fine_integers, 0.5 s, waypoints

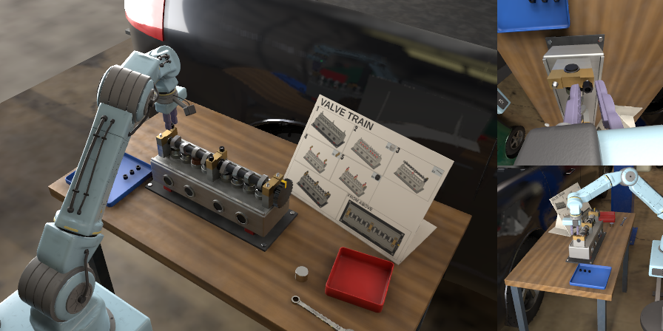R 614 201 196, 0 -1 -100, 99 17 0, 21. Base. Camera -224 -666 1030, 63 44 -64, 57 -82 0
61439,20070,19568,20235,23960,-53,2106,0,0,0

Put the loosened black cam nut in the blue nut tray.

61915,21135,19568,29672,10178,3,2106,-3,15,0
